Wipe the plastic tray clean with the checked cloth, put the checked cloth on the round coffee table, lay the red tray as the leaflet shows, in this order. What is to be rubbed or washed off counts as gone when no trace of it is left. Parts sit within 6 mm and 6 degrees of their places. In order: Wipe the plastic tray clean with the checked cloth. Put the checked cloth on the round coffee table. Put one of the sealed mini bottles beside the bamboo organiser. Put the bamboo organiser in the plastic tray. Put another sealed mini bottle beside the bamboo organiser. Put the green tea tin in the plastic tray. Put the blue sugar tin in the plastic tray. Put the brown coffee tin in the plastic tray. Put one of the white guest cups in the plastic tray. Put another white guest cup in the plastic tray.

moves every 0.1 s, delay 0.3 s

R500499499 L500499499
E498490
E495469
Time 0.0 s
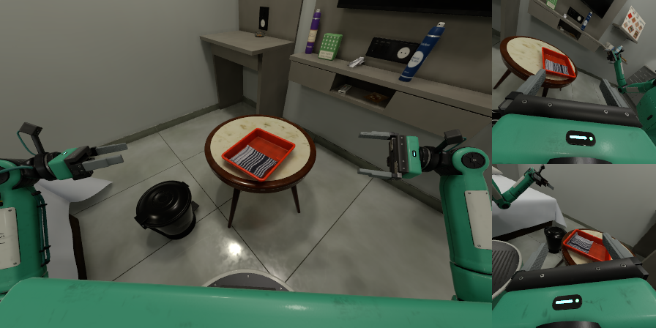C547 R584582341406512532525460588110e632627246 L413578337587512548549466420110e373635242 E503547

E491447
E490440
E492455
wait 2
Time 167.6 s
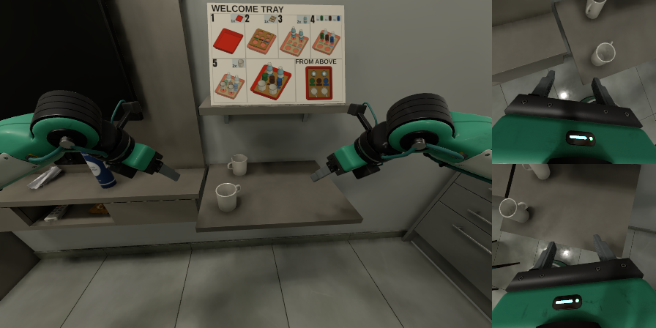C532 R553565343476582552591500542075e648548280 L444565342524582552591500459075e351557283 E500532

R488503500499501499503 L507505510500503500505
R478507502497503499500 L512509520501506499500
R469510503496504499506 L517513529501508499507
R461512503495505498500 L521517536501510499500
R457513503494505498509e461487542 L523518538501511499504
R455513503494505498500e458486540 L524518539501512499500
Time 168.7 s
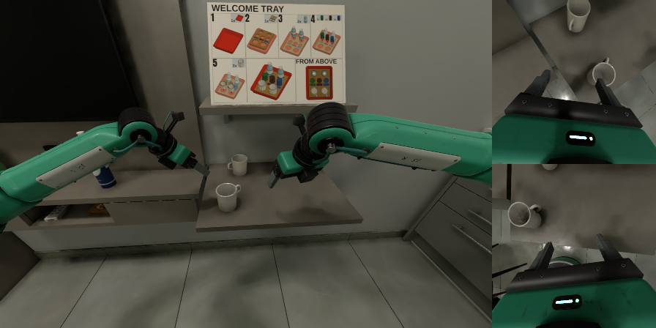C532 R525574345485589543595501530087e623540307 L459578369538581545578499437092e363565299 E500532

R455513502494506498500 L525513541502512498500
R456513503495505499500e451500518 L526509541502512499500
R460512503495505499500 L525506539502511499500
R466510502496504499503 L522503534501510499500
R475507500497503499500 L516501524501508499500
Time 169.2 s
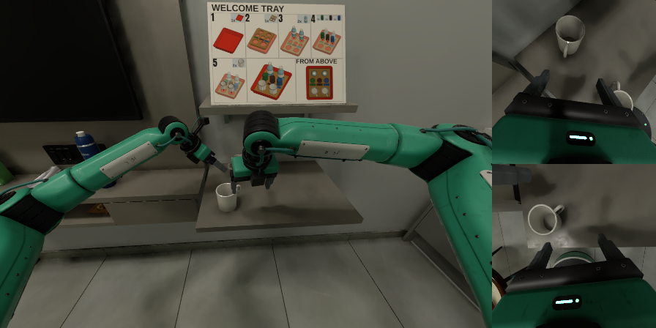C532 R500582347493594533598500519093e596538323 L471588391549579537562499421095e379572312 E500532

R485504500498502500500 L510499514501505500500
R494501500 L505498506
R499499499 L502498501
hold
hold
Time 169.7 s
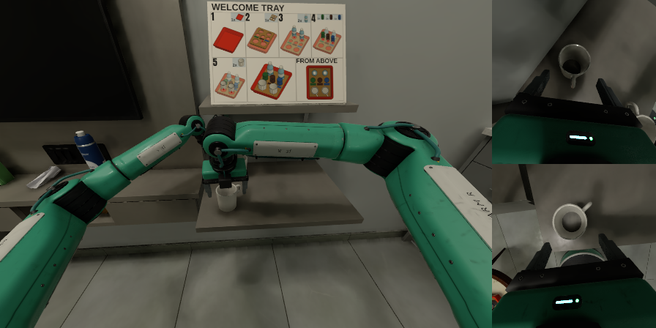C532 R483587348497597526599499512096e577539327 L481590407555578529548499412095e395573321 E500532

hold
hold
R502499499
R503499499 L501498499
hold
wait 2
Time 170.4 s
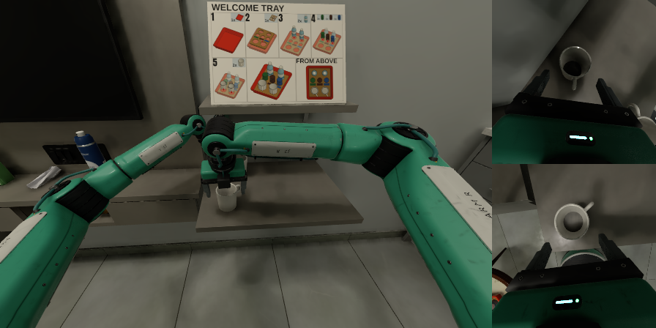C532 R483587348497597526599500512096e577539328 L481590408555578530548500412095e395573322 E500532

R500503504500501500500 L505502502500499500500
R499507510500503500500 L510506504501498499500
R498514517500505500500 L516513508501497499500
R497518520500506500500 L519516511500496500500
R498519517500505500500 L518516509500497500500
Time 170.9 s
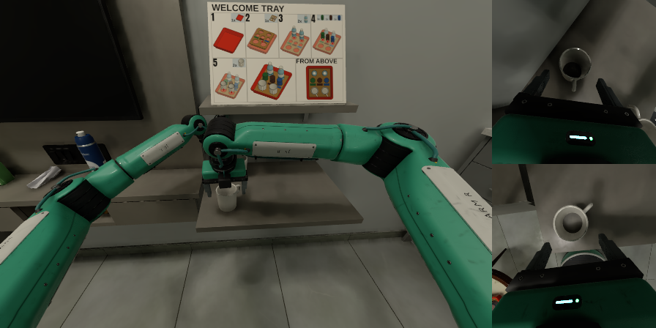C532 R483588350497597526599500511096e578540328 L483591409555578530549500413095e396573322 E500532

R500517511501503500500 L514513507
R500514505 L510510504
R500511503 L508508503
L504505501
R500501500 L501501500500499500500
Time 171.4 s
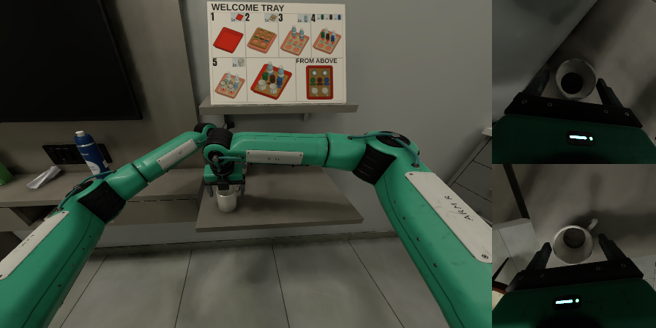C532 R482598358500597526600500503096e574545329 L491599413554577533552500415095e404576325 E500532

R500499499
R501499499500500500460 L500498499500500500460
R501499499500501500460 L500499499500500500460
R501499499500501500460 L500499499500500500460
R500499499500500500490 L500499499500500501460
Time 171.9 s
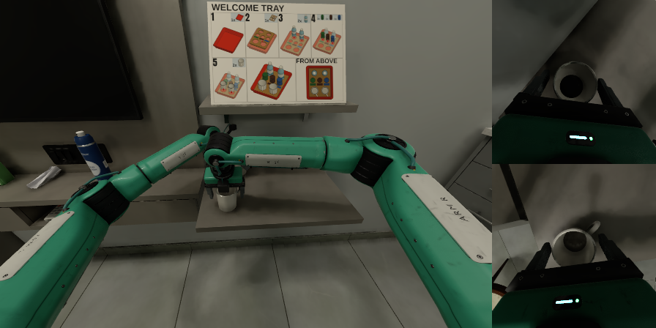C532 R482600359499597526600500503094e574546330 L492601414554577533553500415095e406577325 E500532

R501498499500499500490 L500498499500500501490
R502494499500499500490 L500494498500500500490
R504488497500498500500 L497489495500500500490
R514481491500494500500 L490484484
R526476486500489501500 L483481473
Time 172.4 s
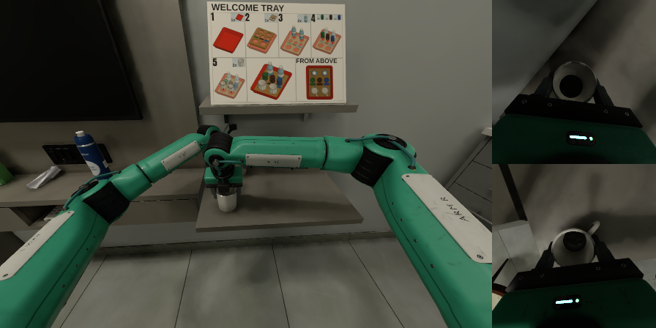C532 R482600359500597526600500503070e574546329 L492601414553578533553500415070e406576325 E500532

R535474482500485501500 L477481464
R540474480500483500500 L474481460e460495481
R541474479500483500500 L473482459e459494478
R540474479499482500500 L473481458
R540474479499482499500 L473482458500500500500
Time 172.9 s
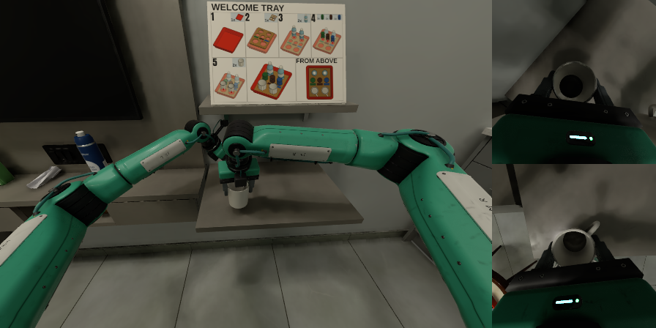C532 R494589353494596526598500522070e587543326 L484593402553578534553500415070e394574321 E500532

R541473479500482500500 L472481459
R541473478500482500500e542497474 L474481458
R541473479499482500500 L476480457500500500500
R541473479499482500500 L480478456500498500500
R540474479499483500500 L484477456499496500500
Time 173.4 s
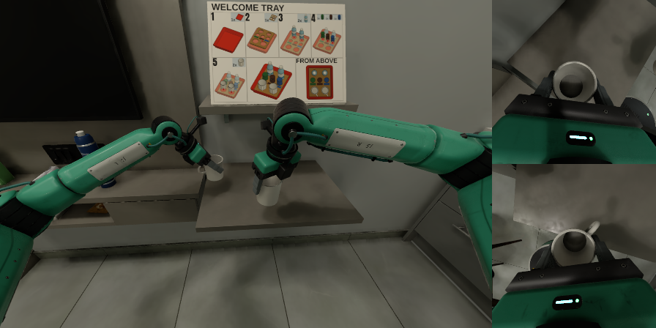C532 R517575342486596523585500553070e612540315 L469583380554577534554500416070e373571308 E500532

R538476480500484500500 L487475456499495501500
R534479482500485499500 L488475455500495501500
R525484487500489499500 L488474455500495500500
R514489492499494500500 L488475456500495500500
R506494497499497500500 L489477459500495500500
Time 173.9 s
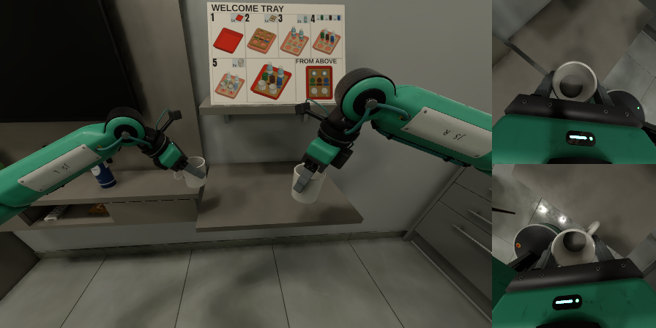C532 R538562331480596517564500577070e631541300 L460572357551578537559500419070e359566295 E500532

R502497499 L491479464500496500500
L494485473499497500500e494489489
L496490483
L498494492
hold
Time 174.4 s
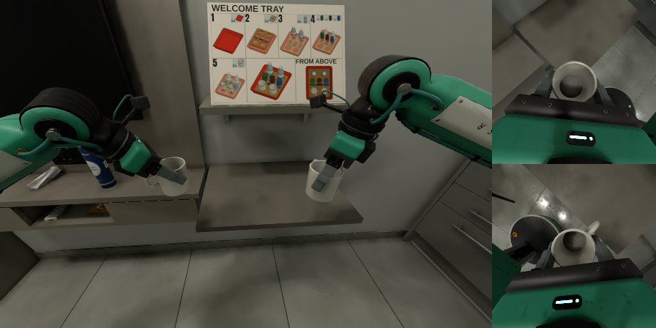C532 R543559329479597514557500582070e636542295 L454560336547577542566501425070e352560284 E500532

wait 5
R500499498
hold
hold
hold
B499503503
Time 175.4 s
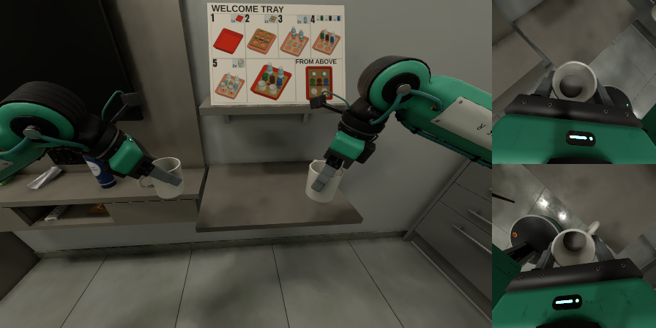C532 R543559329479597514557500582070e636542295 L453559333547578542566500425070e350558282 E500532

B494511514
B488522529
B481533543
B476541555
B472548564
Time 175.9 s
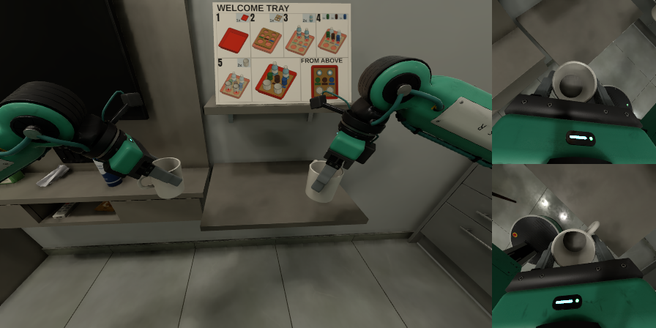C532 R543560329478597514557501582070e637542293 L453559333547578541566500425070e351558284 E500532

B469552569
B468553571
B469551569
B472547564
B476541555
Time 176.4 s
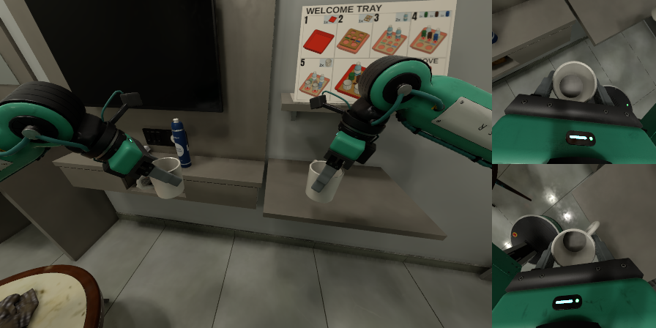C532 R543559328479597514557500582070e642542292 L454559333547578542566500425070e355558287 E500532

B481532543
B488522529
B494510515
B499502507
B501500511
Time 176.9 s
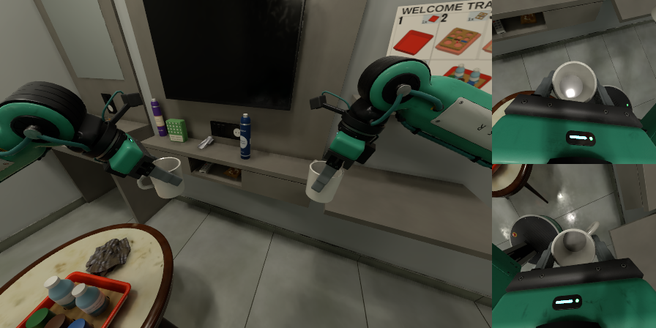C532 R544559329479597514557500582070e640542295 L454559333548577542566500425070e354558285 E500532

B501501521
B500502530
B500503539
B501504548
B501504556
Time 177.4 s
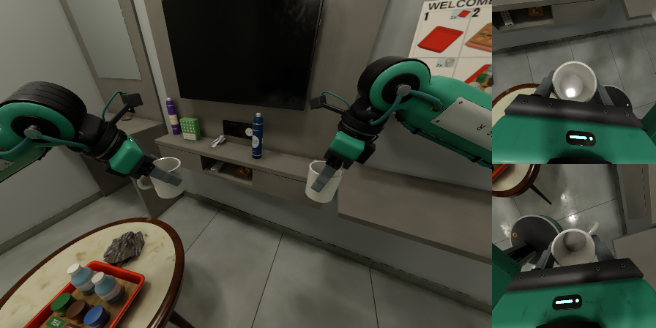C532 R543559329479597514557500582070e637542293 L453559333547578542566500425070e351558284 E500532

B501504562
B501504568
B501505573
B501506577
B502506579
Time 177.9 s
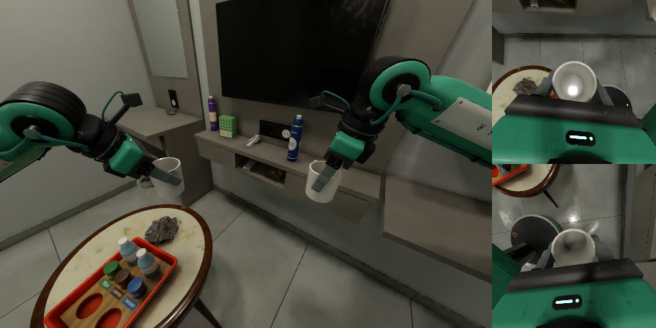C532 R543559329479597514557500582070e639542291 L453559333547578542566500425070e352558285 E500532

B502506580
B501506580
B501505579
B501505577
B501505573
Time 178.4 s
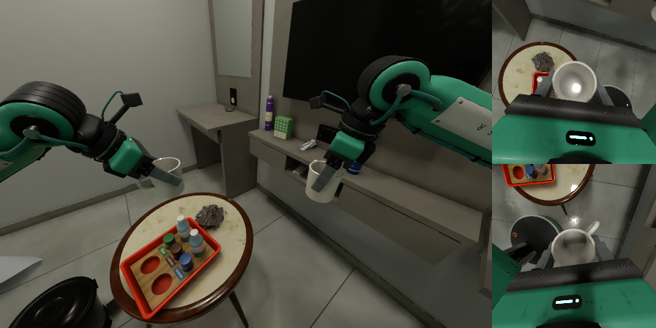C532 R543559329479597514557500582070e639542291 L453559333547578542566500425070e353558286 E500532

B501505568
B501505562
B501504555
B500503548
B500503540
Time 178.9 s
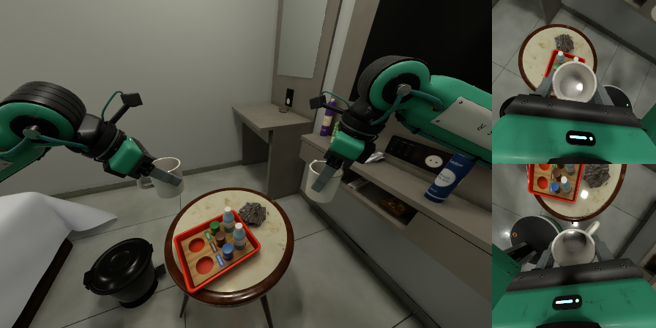C532 R543559329479597514557500582070e639542292 L453559333547578542566500425070e352558285 E500532

B501502530
B501501521
B500501511
hold
hold
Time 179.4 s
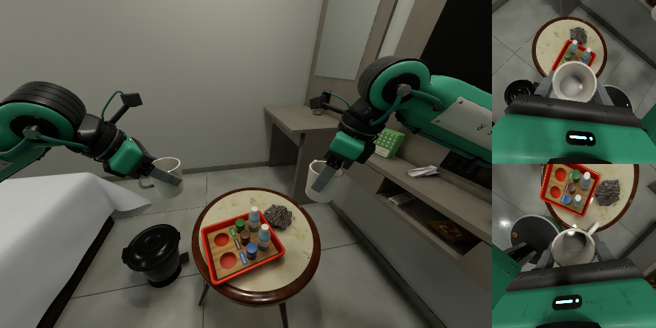C532 R543559329479597514557500582070e637542294 L454559333547578542566500425070e351558283 E500532

hold
hold
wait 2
L502504501
L503511503
L506523507
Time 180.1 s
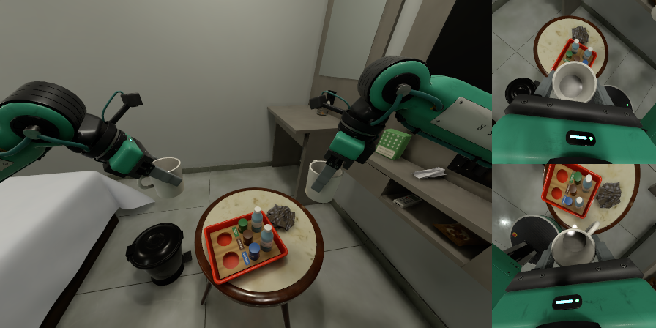C532 R543559329479597514557500582070e637542295 L453559333547578542566500425070e350558282 E500532

L509533511
L511540514500499500500
L511543515
L512545515
L512545515e505520507
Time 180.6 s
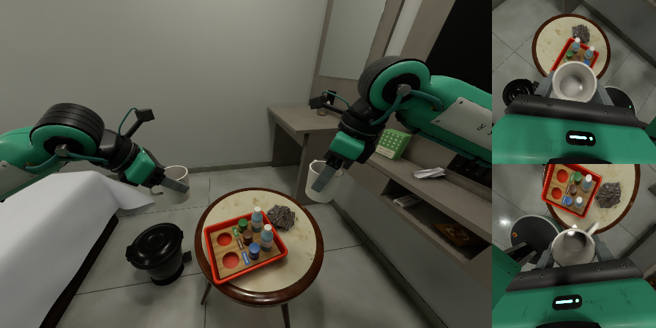C532 R543559329479597514557500582070e636542295 L456569336547578542566500425070e351562283 E500532

L512545516501499499500e507519507
L512545516e507521507
L512545516500499500500e509523509
L512545516e511523510
L512546516e511522509
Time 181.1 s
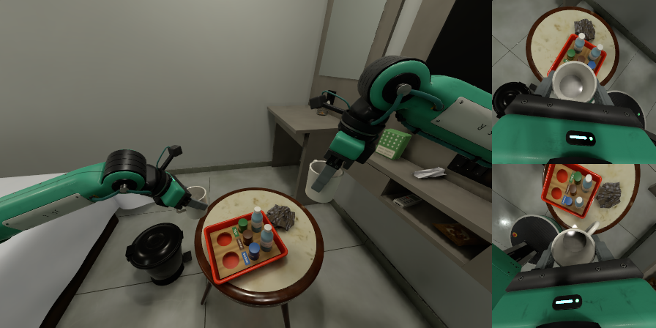C532 R543559329479597514557500582070e636542295 L462594345547578542567500426070e354573287 E500532

L512546516
L512545516500499500500
L511545516
L511546516
L512545516501499499500
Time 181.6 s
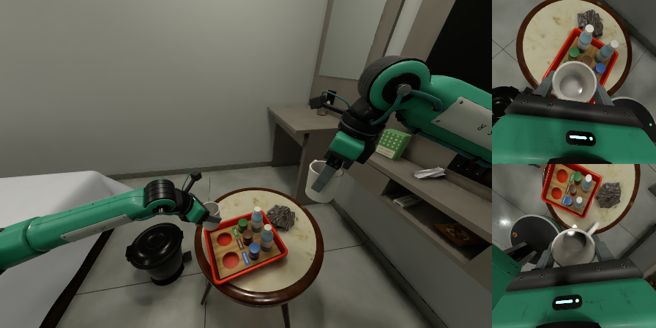C532 R543559329479597514557500582070e636542295 L469620354546578542568500426070e360585292 E500532

L511542515e517521507
L509536513500499500500e515516507
L507525510e512512506
L504515506e508509503
L501506502e504504501
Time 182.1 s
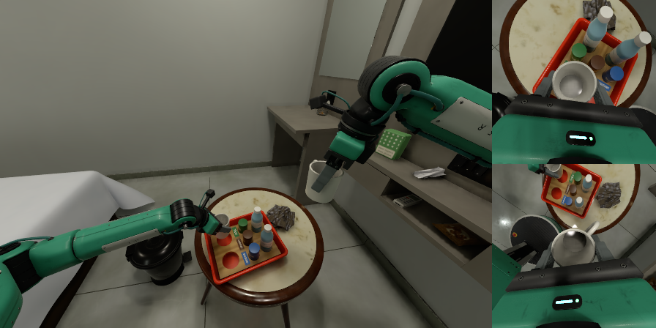C532 R543559329479597514557500582070e636542295 L475646363546578543569500427070e369599295 E500532

Le502501501
hold
hold
hold
hold
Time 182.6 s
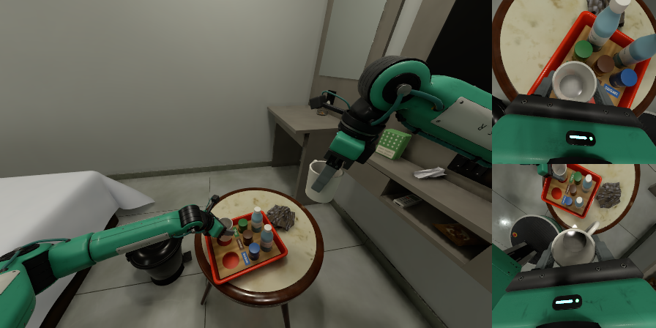C532 R543559329479597514557500582070e636542295 L477654366545578543569500428070e372602297 E500532

hold
L499499500
hold
L499498499
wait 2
L498502500501500500500
L496506501
L496511500
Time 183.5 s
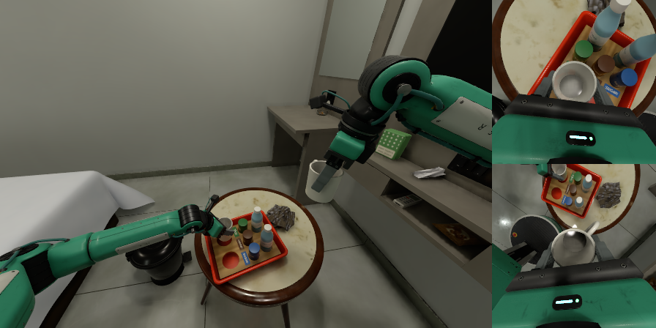C532 R543559329479597514557500582070e636542295 L477654366546578543569500428070e372602297 E500532

L497515500
L499514500
L500510499
L500508498
L499507499
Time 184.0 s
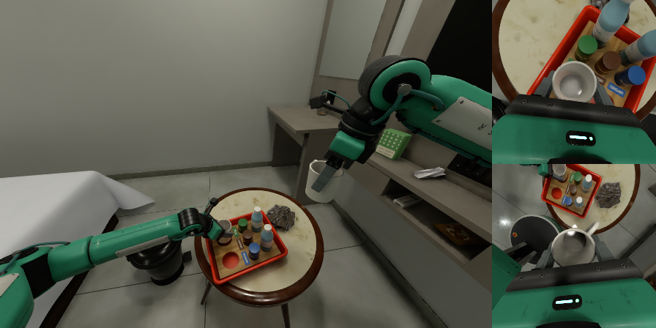C532 R543559329479597514557500582070e636542295 L475659367546578544569500428070e372604295 E500532

L499503500
hold
hold
R496504499500496500500 L500502499
R492510500500492500500 L500506499
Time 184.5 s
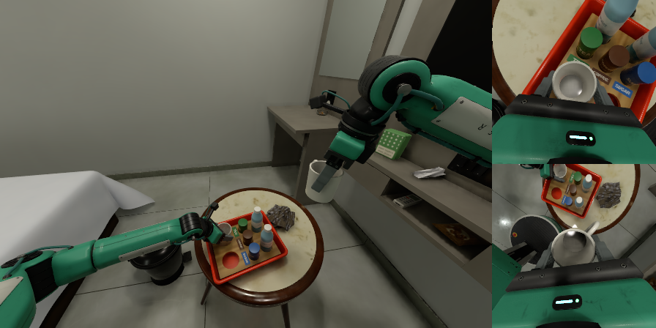C532 R543559329479597514557500582070e636542295 L475664367546578544569500428070e372606295 E500532

R488517501500487500500 L500508500
R484522501500484501500 L500508500500500500514
R482525502500482501500 L500504499500500500512
R483525502501482500500
R482525501501482500500
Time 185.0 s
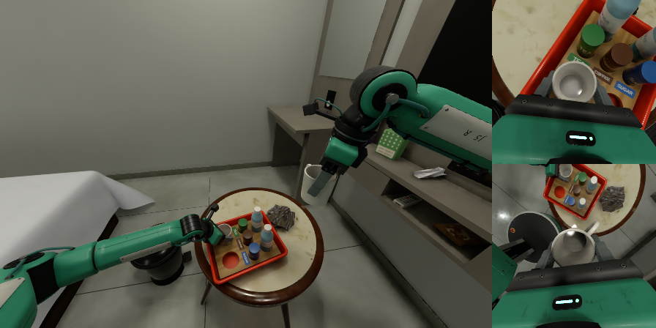C532 R540564329477597512547500588070e635545297 L475666367545578544569501427070e373608294 E500532

R483524501500481501500
R483524502500481501500
R483525502500482500500e489512512 L499499499
R483525501500482500500 L497495497e496495500
R483524501500482501500 L493490493e492492497
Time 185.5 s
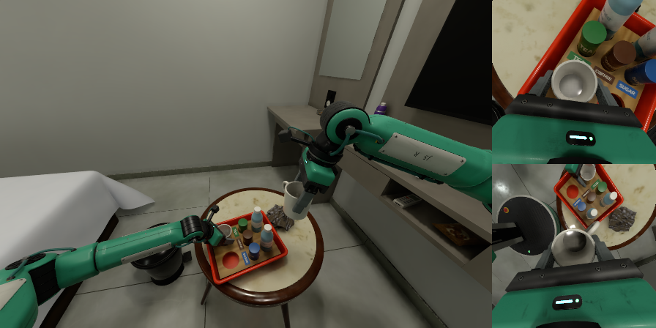C532 R531578331474596503514500599070e630553304 L475668367545578544569501427082e373608294 E500532

R483525502500482501500 L488483489e486489492
R483524502500482500500 L485477485e483487490
R484524501501482500500 L485469485500499500500e482484490
R484525501501482501500 L486463487500497500500e484482492
R484524502500482501500 L487456489499496501500e486480495
